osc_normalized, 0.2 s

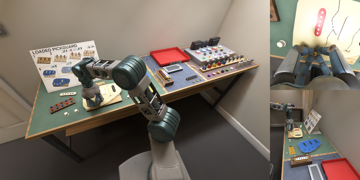R 527 290 44, 0 1 -100, -42 -91 -1, 19, tips 0 -19 157, 20 0 157, 0 19 157, -20 0 157. Base. Head -13 47. Camera 17 144 648, 67 -16 -73, -23 -97 0

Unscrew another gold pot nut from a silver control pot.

[0.002, -0.002, -0.001, 0.002, -0.001, -0.010, 0.74, 0.000, 0.000, 0.000, 0.000, 0.000, 0.000, 0.000, 0.000, 0.000, 0.000, 0.000, 0.000, 0.000, 0.000, 0.000, 0.000, 0.000]
